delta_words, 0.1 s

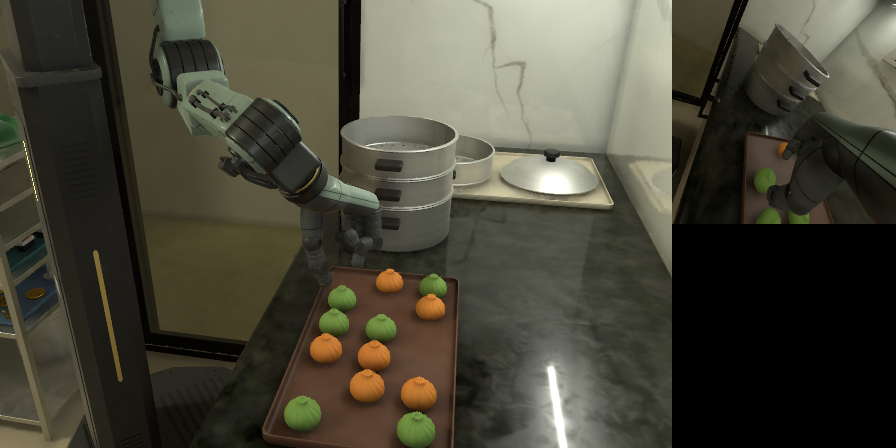R 7 450 784, 9 100 -4, 70 -3 72, 29, tips 19 23 149, 20 89 150, 8 52 90, -14 48 80. Base. Camera 1336, 0 44 90, 100 0 0

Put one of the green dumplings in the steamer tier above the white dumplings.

R down 8 near 1 tipnear 1 close 1t500500500i500500500m500500500r500500501 B500500500
